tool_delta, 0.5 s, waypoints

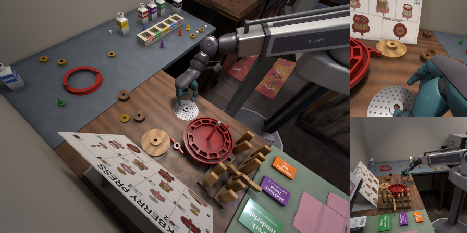R 109 577 443, 16 92 -36, -92 0 -40, 28, tips 15 15 122, 16 81 123, 6 36 87, -9 32 79, -18 32 71. Base. Camera 641, 9 85 53, 99 -10 0

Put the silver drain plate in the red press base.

R497496526500504505495t500504500i499496500m500500500r500500500l500500500 B500500500
